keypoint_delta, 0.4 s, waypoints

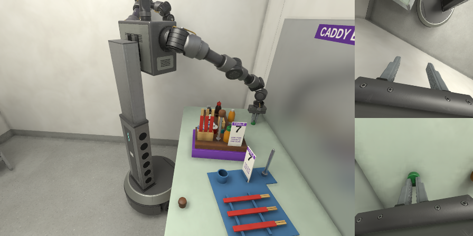R 567 658 1064, 0 100 0, -99 0 11, 10. L -70 223 1544, 0 100 0, -98 0 -19, 60. Base. Camera 1507, 0 51 86, 100 0 0

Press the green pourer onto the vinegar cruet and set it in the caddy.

R500485498488500502508500499 L501500501 B500500500
